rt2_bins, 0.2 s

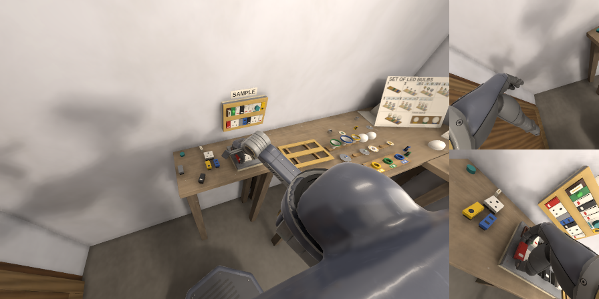R 458 -379 57, 4 -13 -99, 97 -25 7, 39, tips 14 20 124, 24 74 125, 6 74 125, -10 42 56, -22 42 51. L 390 321 314, 0 0 -100, -100 0 0, 96, tips 15 12 123, 21 -106 124, 4 -106 125, -13 -107 122, -28 -104 102. Base. Head -35 45. Camera 100 -46 587, 59 -40 -70, -57 -82 0

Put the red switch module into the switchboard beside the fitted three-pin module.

0 128 126 126 142 131 128 191 128 128 128 128 128 128 128 128 128 128 128 128 128 128 128 128 128 128 128 128 128 0 128 128 128 128 128 128 128 128 128 128 128 128 128 128 128 128 128 128 128 128
